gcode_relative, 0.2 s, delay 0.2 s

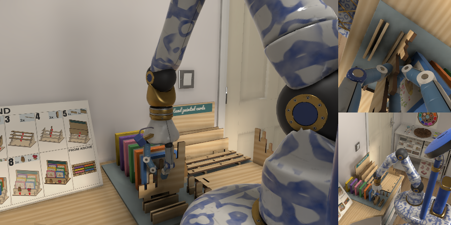R 411 66 106, 2 0 -100, 100 1 2, 1, tips 0 -11 145, 3 4 145, -7 4 144. Base. Camera -114 326 382, 86 -47 -19, -48 -88 -1

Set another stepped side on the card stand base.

G91 G1 X-0.8 Y-12.2 Z12.7 A-0.3 B0.1 C7.6 S28.3
